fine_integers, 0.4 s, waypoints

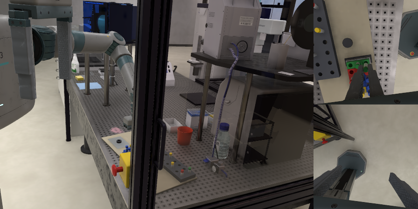R 359 -219 1446, 0 0 -100, 0 -100 0, 128. L 418 427 959, 0 0 -100, -75 -67 0, 12. Base. Camera 623 -692 1597, -11 93 -34, 99 14 7
35882,-21888,144592,31402,0,-39,12800,41831,42742,95907,-28630,12813,15,1220,0,0,0

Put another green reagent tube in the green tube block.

35816,-21905,144606,31406,-4,-39,12800,41806,42650,94479,-28623,12811,14,20,-26,6,0
